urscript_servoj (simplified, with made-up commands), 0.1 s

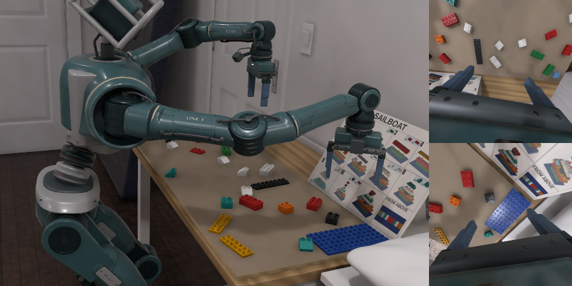R joints 86 32 -56 41 -117 107 -55, 615 -377 165, 1 1 -100, 86 -52 1, 110. L joints 116 13 -98 72 -65 97 -121, 496 33 269, 0 0 -100, 0 100 0, 110. Torso joints 324. Base. Camera -65 -1416 650, 27 91 -33, 96 -27 5
right: servoj([1.4993, 0.5554, -0.9705, 0.7096, -2.0437, 1.8608, -0.9670])
right: rq_move(0)
left: servoj([2.0331, 0.2194, -1.7065, 1.2488, -1.1335, 1.6851, -2.1163])
left: rq_move(0)
set_torso([0.324])
set_base([0.000, 0.000, 0.0000])

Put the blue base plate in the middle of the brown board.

right: servoj([1.4847, 0.5684, -0.9651, 0.7259, -2.0454, 1.8564, -0.8974])
left: servoj([2.0235, 0.2815, -1.7107, 1.2958, -1.1500, 1.6798, -2.1464])
left: rq_move(93)
